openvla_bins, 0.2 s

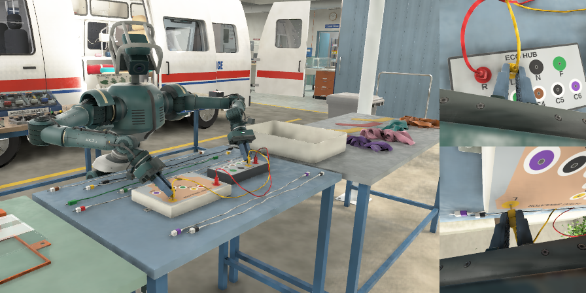R -161 145 1236, 68 73 -3, 29 -23 93, 12. L 118 47 1627, 26 91 -32, -88 9 -46, 12. Base. Camera 523, 2 -97 -25

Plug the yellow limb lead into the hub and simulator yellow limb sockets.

128 128 128 128 128 128 0 128 128 128 128 128 128 14 128 128 128
